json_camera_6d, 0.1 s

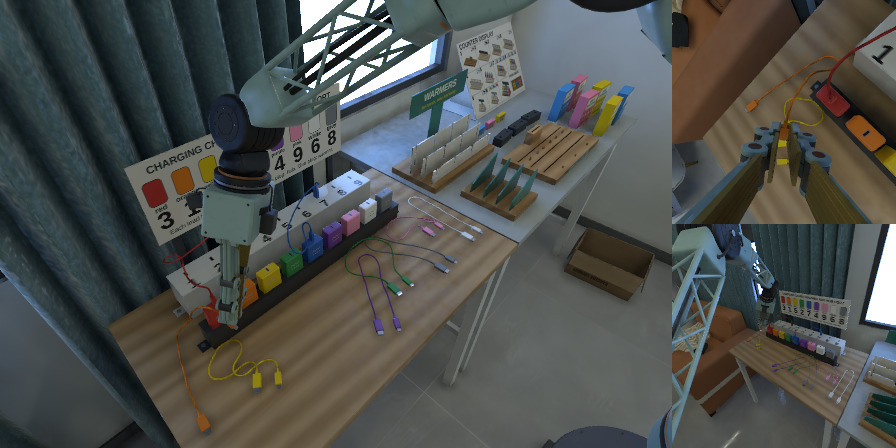R -193 157 713, -17 92 36, 12 -35 93, 11. Camera 744, -2 -75 -66
{"arm": {"position": [-0.193, 0.157, 0.713], "rotation": [-0.977, -0.205, 0.049, 0.119, -0.346, 0.930], "gripper": 0.011}}

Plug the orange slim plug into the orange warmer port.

{"arm": {"position": [-0.187, 0.137, 0.719], "rotation": [-0.963, -0.240, -0.121, -0.030, -0.351, 0.936], "gripper": 0.000}}
